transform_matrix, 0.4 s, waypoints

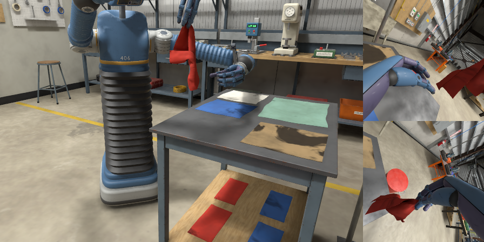R 853 179 1163, -2 -29 -96, 97 -23 4, 0, tips 14 35 143, 24 46 144, 6 46 142, -11 42 137. L 838 309 975, 22 -97 -13, -97 -23 4, 27, tips 15 -20 144, 23 -63 142, 6 -63 142, -11 -64 137. Camera 1753 -79 1141, -91 25 -34, 26 97 2
right matrix: 0.232 0.972 -0.024 0.853 0.930 -0.229 -0.289 0.179 -0.286 0.045 -0.957 1.163; gripper: 0.000; thumb: 0.014 0.035 0.143; index: 0.024 0.046 0.144; middle: 0.006 0.046 0.142; ring: -0.011 0.042 0.137
left matrix: 0.069 -0.973 0.220 0.838 -0.120 -0.227 -0.967 0.309 0.990 0.040 -0.132 0.975; gripper: 0.027; thumb: 0.015 -0.020 0.144; index: 0.023 -0.063 0.142; middle: 0.006 -0.063 0.142; ring: -0.011 -0.064 0.137

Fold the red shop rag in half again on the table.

right matrix: 0.472 0.880 -0.049 0.875 0.867 -0.474 -0.151 0.181 -0.156 0.029 -0.987 1.160; thumb: 0.016 0.044 0.143; index: 0.022 0.039 0.140; middle: 0.006 0.043 0.141
left matrix: 0.106 -0.955 0.276 0.851 -0.137 -0.289 -0.948 0.315 0.985 0.063 -0.162 0.981; gripper: 0.028; index: 0.023 -0.062 0.142; ring: -0.011 -0.064 0.138
